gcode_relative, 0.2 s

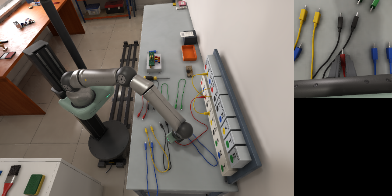R 642 83 826, -35 15 -93, 41 91 -1, 11. Base. Camera 809 -284 1710, -39 48 -79, 84 53 -10

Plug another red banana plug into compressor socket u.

G91 G1 X3.2 Y-0.4 Z0.2 A0.1 B-0.1 C-15.4 S0.0
